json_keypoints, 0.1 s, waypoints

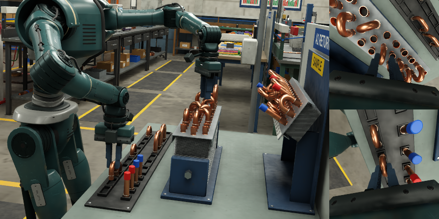R 271 -219 62, 0 0 -100, 100 -1 0, 15. L 510 81 245, 1 1 -100, -51 86 0, 23. Base. Camera 626 -1542 536, -15 97 -21, 98 17 6
{"right": {"points": [270.5, -218.7, 181.8, 253.5, -218.6, 61.8, 288.6, -219.0, 61.9]}, "left": {"points": [509.3, 80.1, 365.1, 499.2, 99.5, 245.1, 521.3, 62.5, 245.0]}, "base": [0.0, 0.0, 0.000]}

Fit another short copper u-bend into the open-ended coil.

{"right": {"points": [287.1, -216.0, 231.3, 277.9, -214.7, 111.2, 297.9, -217.5, 111.3]}, "left": {"points": [469.2, 71.8, 361.1, 454.6, 92.0, 241.2, 485.3, 53.6, 241.0]}, "base": [0.4, -0.4, 0.000]}
